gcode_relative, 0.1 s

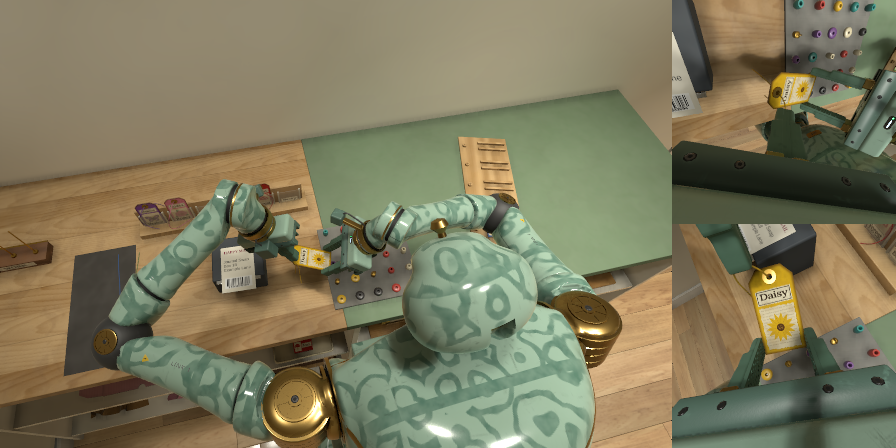R 418 113 114, 18 58 -79, 95 -31 -1, 49. L 422 192 169, -13 -40 -91, -28 -86 42, 0. Base. Camera 28 221 964, 48 -15 -86, -26 -97 2

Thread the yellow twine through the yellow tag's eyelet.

T1 G91 G1 X0.0 Y0.0 Z0.0 A0.0 B0.0 C0.0 S39.7
T2 G91 G1 X-0.1 Y0.4 Z0.2 A0.0 B0.0 C0.0 S0.3
